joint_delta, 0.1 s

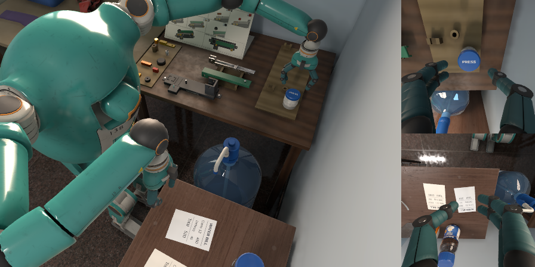R joints 101 68 -66 125 101 -91 -19, 385 -153 272, 0 0 -100, -16 99 0, 35, tips 0 -27 145, 12 25 147, -12 25 147. L joints 79 75 -71 58 -83 78 1, 548 520 133, 0 0 -100, 100 1 0, 74, tips 0 46 146, 12 -45 146, -12 -45 147. Torso joints 444. Base. Camera 620 -383 963, -28 51 -82, 88 48 0

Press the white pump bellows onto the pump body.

R500500500500500500500501t500500500i500500500m500501500 L484484498485496476496489t500492500i500506500m500506500 B500500500
